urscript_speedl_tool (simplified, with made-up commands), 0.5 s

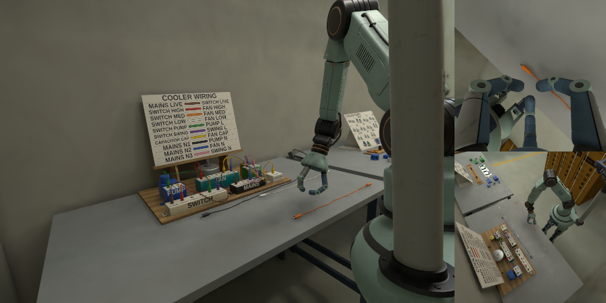R 263 343 780, -40 89 -23, 69 46 56, 23, tips 0 -20 133, 17 9 133, -17 9 133. Base. Camera 1227, -1 22 98, 100 6 0

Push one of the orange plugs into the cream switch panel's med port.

speedl(in_tool([-0.005, 0.004, 0.057, 0.04, -0.04, 0.13]), a=5)
rq_move(214)
set_thumb([0.000, 0.000, 0.000])
set_index([0.000, 0.000, 0.000])
set_middle([0.000, 0.000, 0.000])
set_base([0.000, 0.000, 0.000])
